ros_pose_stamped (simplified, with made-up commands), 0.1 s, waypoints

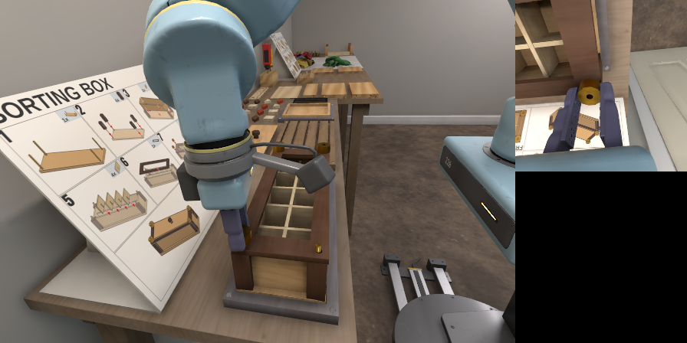R 535 340 89, -6 0 -100, -11 99 0, 22. Base. Camera 443 574 297, 23 -86 -46, -97 -22 -7
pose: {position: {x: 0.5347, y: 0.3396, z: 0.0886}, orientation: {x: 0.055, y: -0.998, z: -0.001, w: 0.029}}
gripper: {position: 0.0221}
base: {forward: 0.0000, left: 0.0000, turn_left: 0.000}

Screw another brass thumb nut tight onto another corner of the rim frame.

pose: {position: {x: 0.5354, y: 0.3408, z: 0.0866}, orientation: {x: -0.089, y: -0.995, z: -0.009, w: 0.032}}
gripper: {position: 0.0002}
base: {forward: 0.0000, left: -0.0004, turn_left: 0.000}
